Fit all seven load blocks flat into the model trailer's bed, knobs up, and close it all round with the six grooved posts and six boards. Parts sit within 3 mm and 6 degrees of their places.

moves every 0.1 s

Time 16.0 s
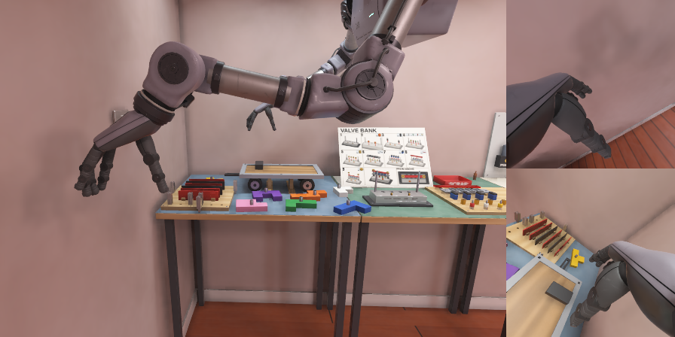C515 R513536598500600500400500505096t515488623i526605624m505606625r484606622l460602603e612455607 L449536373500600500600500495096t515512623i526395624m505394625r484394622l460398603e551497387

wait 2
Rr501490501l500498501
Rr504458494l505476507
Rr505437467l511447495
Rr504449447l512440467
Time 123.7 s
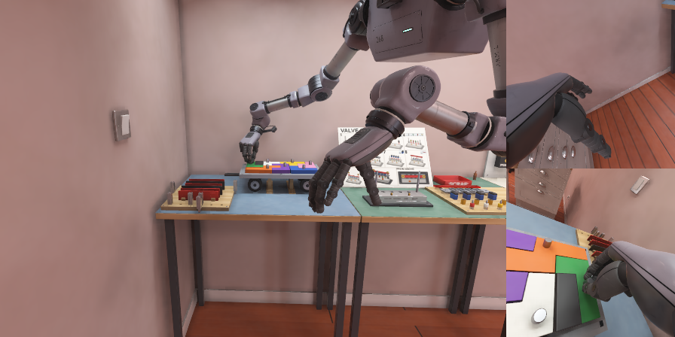C515 R501574591498600493443493418004t515537624i521558625m505556625r488543556l472540551e575491581 L546545377503600491599498512096t515512623i526395624m505394625r484394622l460398603e643519402

hold
Rm500491496
R500500500t501509498i500494498m500496498
Rt500499500i500501500m500500499
Rm500501500
hold
Rt500499500i500500499m500501500
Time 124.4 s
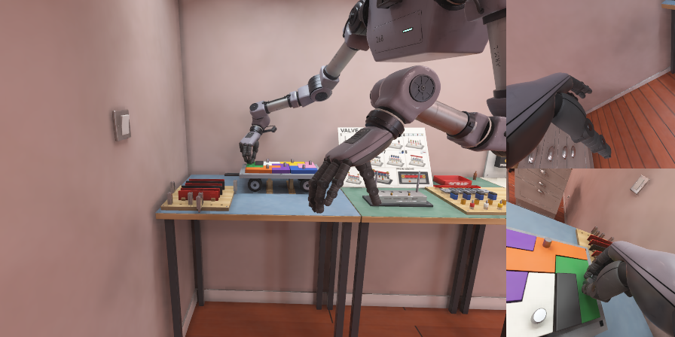C515 R501574591498600493443493418008t515535625i522560626m505557626r488543556l472540551e575491581 L545545377503600491599498512096t515512623i526395624m505394625r484394622l460398603e643519402

Rt500499500i500501500m500502500
Rt500495500i500505500m500506500r500499501l500500501
Rt500490500i501509500m500511500r500498505l500499504
Rt500486500i501509500m500511500r500497506l501498505
Rt500487499i500505500m500506500r500498507l501498506
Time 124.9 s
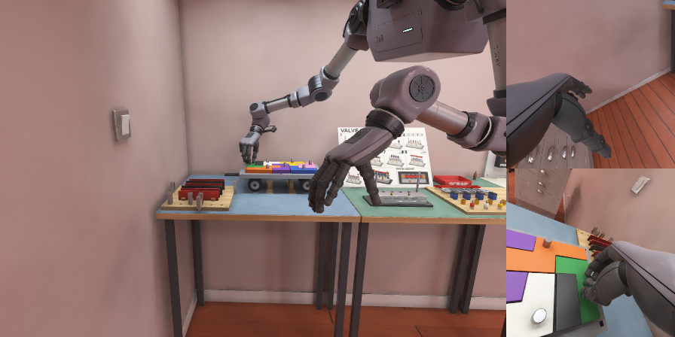C515 R501574591498600493443493418025t515528624i522568625m505568626r488541560l473539554e575491581 L545545377503600491599498512096t515512623i526395624m505394625r484394622l460398603e643519402

Rt499490499r500499505
Rr500500504l500500503
Rl500500502
Rt500498501
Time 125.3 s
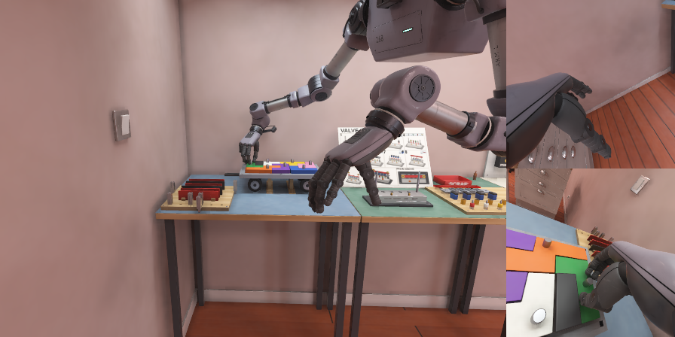C515 R501574591498600493443493418035t514520624i522570626m505569626r489540566l473538560e575491581 L545545377503600491599498512096t515512623i526395624m505394625r484394622l460398603e643519402

Rt501499501
Rt501500501
Rt501501501
R501498500t501502501
R501494500
R500490500t502502501
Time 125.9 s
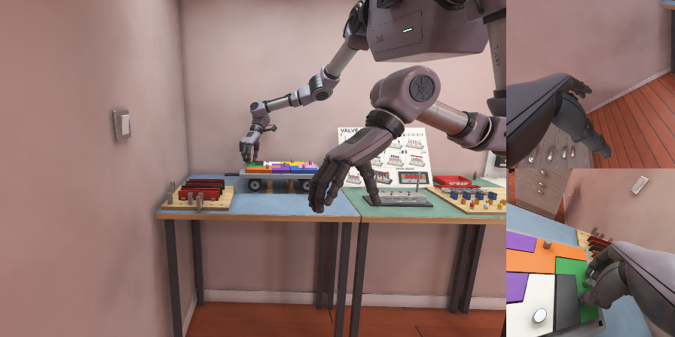C515 R501572591498600493443493418032t515522625i522570626m505569626r489540566l473538560e576491582 L546545377503600491599498512096t515512623i526395624m505394625r484394622l460398603e643519402

R499487500t501502500
R500487501
R500488500
R500492500t499501500
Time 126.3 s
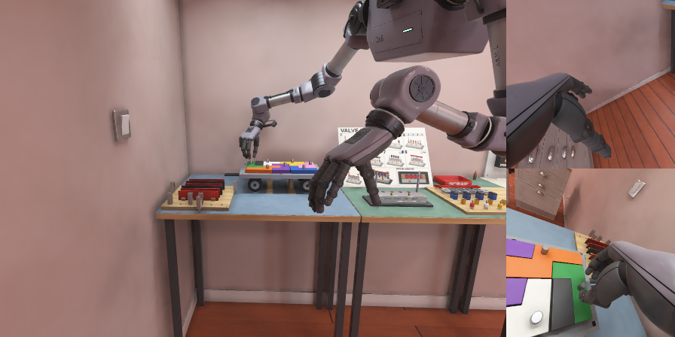C515 R501567591498600493443493418031t516524625i522570626m505569626r489540566l473538560e579487585 L546545377503600491599498512096t515512623i526395624m505394625r484394622l460398603e643519402

hold
hold
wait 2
Rt500495500i501506501m500495497
Rt500484501i502518502m500482484
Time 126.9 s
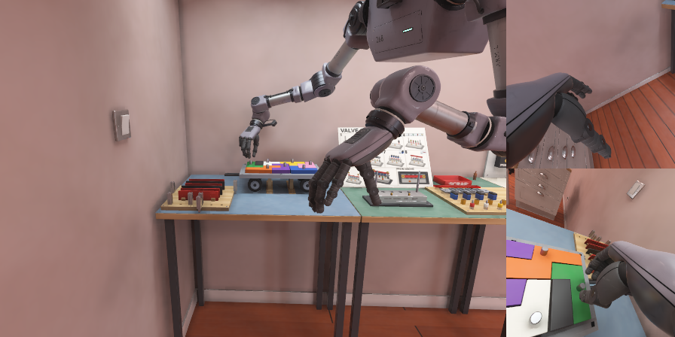C515 R501567591498600493443493418032t515522625i523573626m505566623r489540566l473538560e580487586 L546545377503600491599498512096t515512623i526395624m505394625r484394622l460398603e643519402

Rt500472500i502527501m500474465
Rt500469498i502526498m500482461
Ri502517497m500493468
Rm500500484
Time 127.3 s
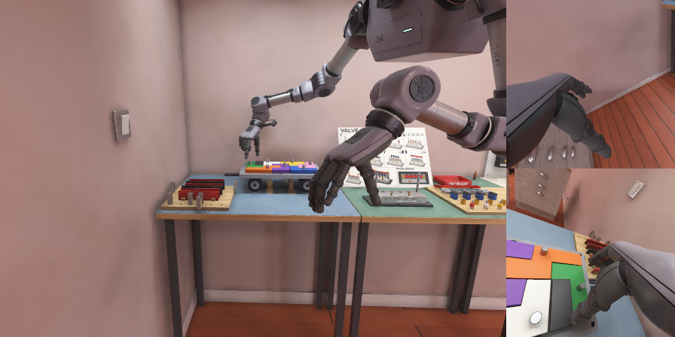C515 R501567591498600493443493418069t515490624i526603625m505544579r489540566l473538560e580487586 L545545377503600491599498512096t515512623i526395624m505394625r484394622l460398603e643519402

Rm500500492
Ri500501500
Rt500505501i500498500
Rt500509501i499495501
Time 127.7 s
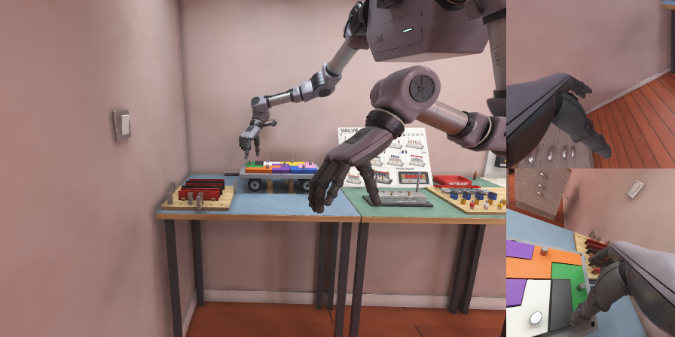C515 R501567591498600493443493418066t515491624i525601626m505544574r489540566l473538560e580487586 L546545377503600491599498512096t515512623i526395624m505394625r484394622l460398603e643519402

Rt500511501i499493501
Rt500511500i499493499
Rt500511500i500496498
Rt500511500i500497498
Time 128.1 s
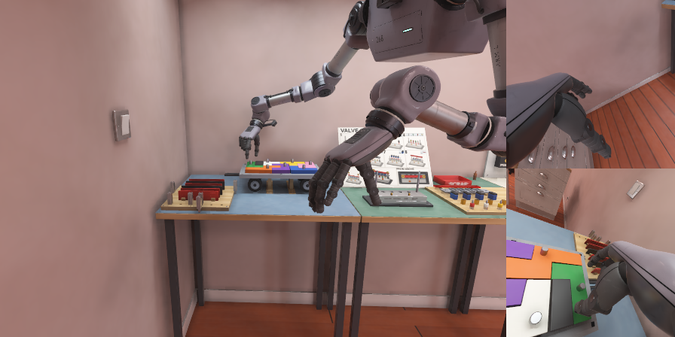C515 R501567591498600493443493418047t515505624i525591626m505544574r489540566l473538560e580487586 L546545377503600491599498512096t515512623i526395624m505394625r484394622l460398603e643519402

Rt500511500i500496499
Rt500511500i499493500
Rt500510500i499491500
Rt500509500i499490500
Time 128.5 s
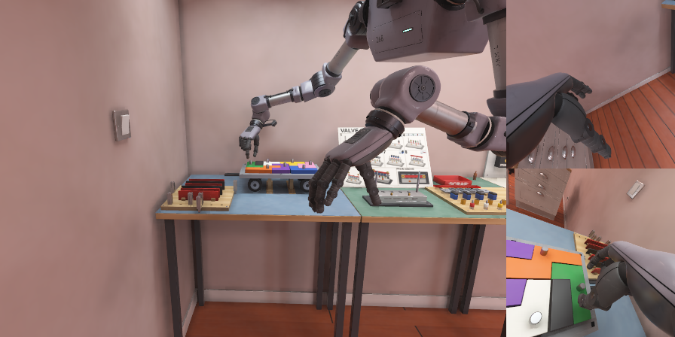C515 R501567591498600493443493418030t515518625i524583626m505544574r489540566l473538560e580487586 L546545377503600491599498512096t515512623i526395624m505394625r484394622l460398603e643519402

Rt500507500i499489500
Rt500506500i499489500
Rt500502500i499489500
Rt500502500i500495500
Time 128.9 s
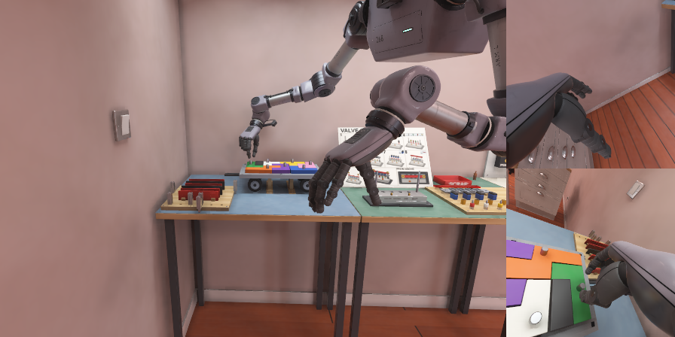C515 R501567591498600493443493418017t515524625i522569626m505544574r489540566l473538560e580487586 L546545377503600491599498512096t515512623i526395624m505394625r484394622l460398603e643519402

Rt500503500i500495500
Rt500504499i500496499
Rt501511497i499489497m500500497r500500498l500500498
Rt500501500i500499500m500500499r500500501l500499500
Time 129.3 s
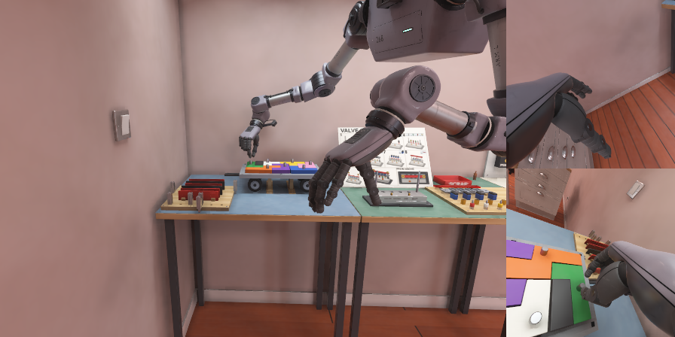C515 R501567591498600493443493418006t516531623i522561624m505544573r489540565l473538559e580487586 L546545377503600491599498512096t515512623i526395624m505394625r484394622l460398603e643519402

Rt500506499i499495499m500500499r500500499l500500499
Rt499495502i500505502m500500502r500500501l500500501
hold
hold
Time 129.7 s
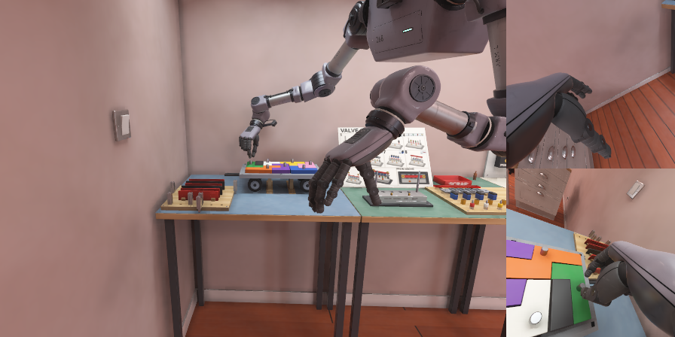C515 R501567591498600493443493418011t515528625i522565626m505544574r489540566l473538559e580487586 L546545377503600491599498512096t515512623i526395624m505394625r484394622l460398603e643519402

R500499499500501501500t500498500i500501500
R499495497501503502500
R498492493502506502500
R495493487503510503500
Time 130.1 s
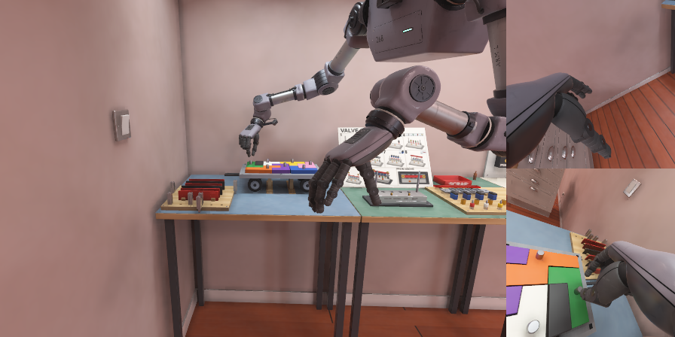C515 R500564589495600496438493422012t515527624i522565626m505544574r489540566l473538559e583485588 L545545377503600491599498512096t515512623i526395624m505394625r484394622l460398603e643519402

R494498480503515505500
R493503474505519507500
R492506471506521508500
R490507470506521508500
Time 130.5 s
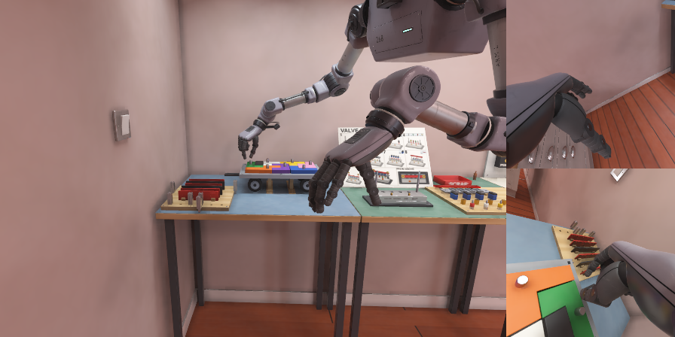C515 R496566579486599506419492441012t515527624i522565626m505544574r489540566l473538559e594486588 L546545377503600491599498512096t515512623i526395624m505394625r484394622l460398603e643519402

R490507472506520507500
R489507472507520506500
R489508471509521506500
R489509471510522505500
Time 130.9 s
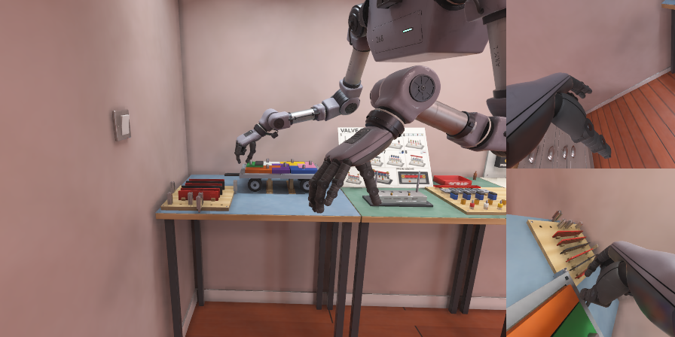C515 R492569568482596521406490467012t515527624i522565626m505544574r489540566l473538559e601505571 L546545377503600491599498512096t515512623i526395624m505394625r484394622l460398603e643519402

R489510471510523504500
R488511471510522504500
R488513470510522503500
R489518471510522501500
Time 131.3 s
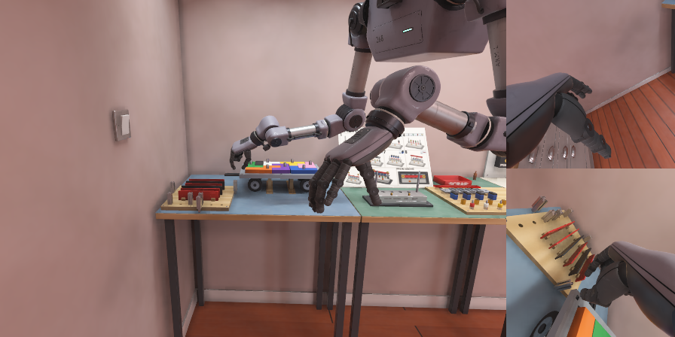C515 R487573556487592538401488497012t515527624i522565626m505544574r489540566l473538559e598520542 L546545377503600491599498512096t515512623i526395624m505394625r484394622l460398603e643519402

R488524472510521500500
R490530477509516500500
R493533483506511500500
R497528491503506500500
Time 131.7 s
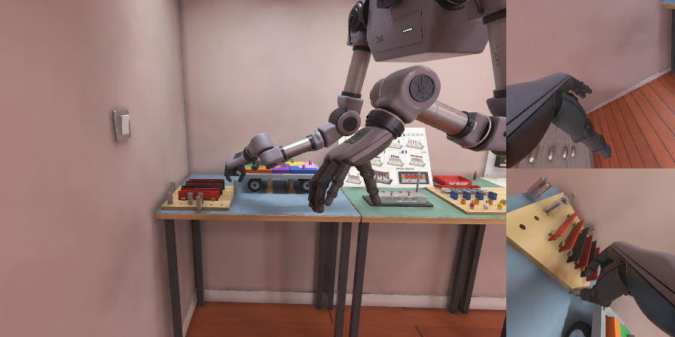C515 R484586548497587549402487517012t515527624i522565626m505544574r489540566l473538559e587522524 L546545377503600491599498512096t515512623i526395624m505394625r484394622l460398603e643519402

R499521496
R500511499
R500504500500500500500
hold
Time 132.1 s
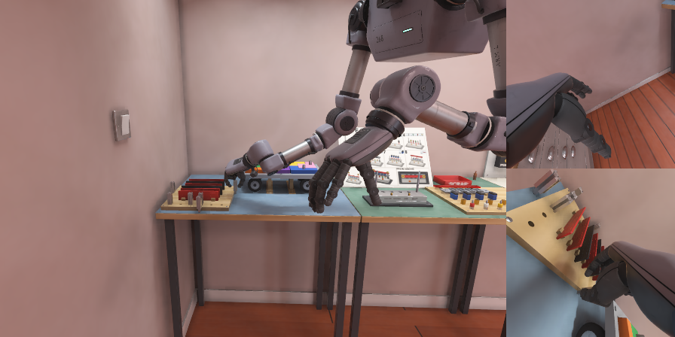C515 R483590548497587550402487518012t515527624i522565626m505544574r489540566l473538559e584522522 L546545377503600491599498512096t515512623i526395624m505394625r484394622l460398603e643519402

hold
hold
R500498502499502500500
R500495504498504500500
R499491507496506500500
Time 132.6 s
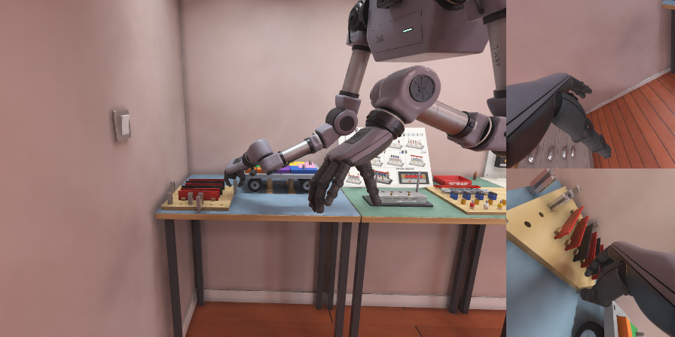C515 R484589548499587549403487521012t515527624i522565626m505544574r489540566l473538559e584522522 L546545377503600491599498512096t515512623i526395624m505394625r484394622l460398603e643519402

R499488509495509500500
R498485511494511500500
R498483512493512500500
R498484511494511501500
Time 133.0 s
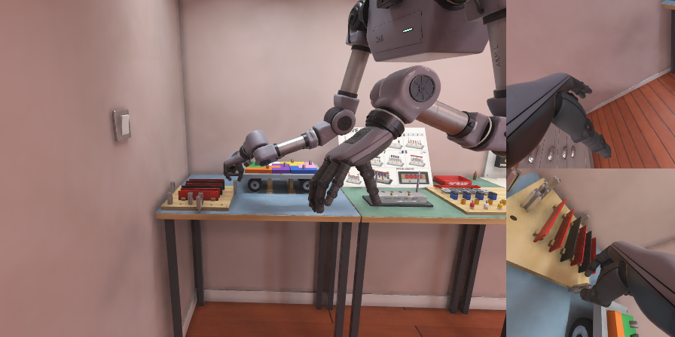C515 R483583552505592540407489536012t515527624i522565626m505544574r489540566l473538559e582521525 L545545377503600491599498512096t515512623i526395624m505394625r484394622l460398603e643519402

R499487510495510501500
R500491507496507500500
R500494504497505500500
R500497502
